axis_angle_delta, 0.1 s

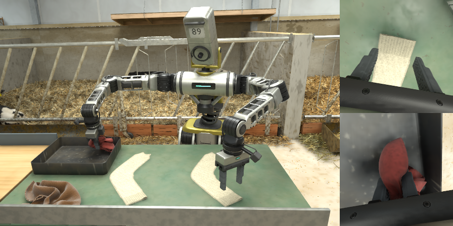R 354 -482 864, -28 -6 -96, -94 -21 28, 17. L 578 173 892, 0 0 -100, 71 -70 0, 62. Base. Camera 1376 198 1406, -91 -27 -31, -28 96 -3

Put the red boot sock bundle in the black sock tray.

right position: -0.7 0.8 -1.6; rotation: 0.13 -0.99 0.00 0.5; gripper: 3.3
base: 0.0 0.0 0.0
